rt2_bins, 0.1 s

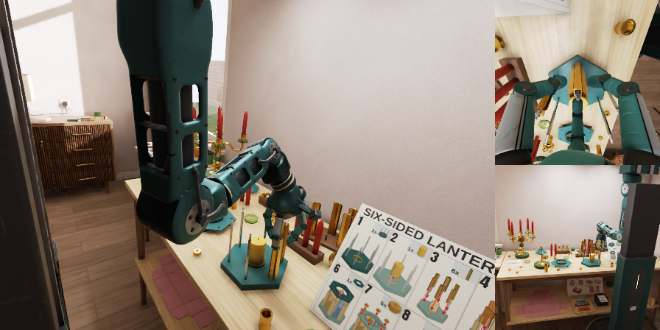R 394 53 146, 0 0 -100, -86 51 0, 38, tips 0 -27 152, 24 14 152, -23 13 152. Base. Camera -57 -326 544, 61 73 -33, 78 -61 9

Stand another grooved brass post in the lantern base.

0 128 128 128 128 128 128 183 128 128 128 128 128 128 128 128 128 128 128 128
